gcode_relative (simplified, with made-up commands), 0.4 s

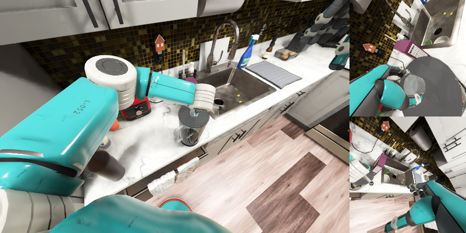R 299 -107 501, 0 0 -100, 100 0 0, 63, tips 10 -8 81, 14 69 82, 3 70 83, -8 70 80, -19 69 68. L 410 38 215, 0 1 -100, -94 -33 -1, 30, tips 11 -10 82, 16 -50 83, 4 -49 83, -6 -28 39, -14 -27 35. Camera 97 21 560, 60 18 -78, 29 -96 0

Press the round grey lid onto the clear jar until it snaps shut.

T1 G91 G1 X-0.3 Y-0.2 Z0.1
T2 G91 G1 X0.0 Y0.0 Z0.0 A0.0 B0.0 C0.0 S36.9
T2 M100 (thumb) 0.0 11.1 1.0
T2 M100 (index) 0.1 -8.2 0.5
T2 M100 (middle) 0.0 -7.5 1.5
T2 M100 (ring) 0.1 1.0 0.1
